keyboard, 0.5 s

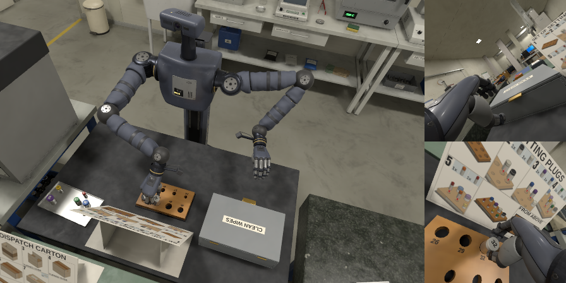R -188 1133 582, 1 100 -1, -45 0 -89, 23, tips 15 25 124, 25 64 126, 6 62 125, -10 43 56, -22 42 51. L 265 1048 673, -5 70 -72, 4 72 69, 50, tips 15 -15 124, 21 -79 126, 4 -79 125, -12 -80 122, -27 -82 110. Base. Camera 2005, 5 77 63, 100 -6 0

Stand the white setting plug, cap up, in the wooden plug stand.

R> d1 f6 s1 x15 L> x1
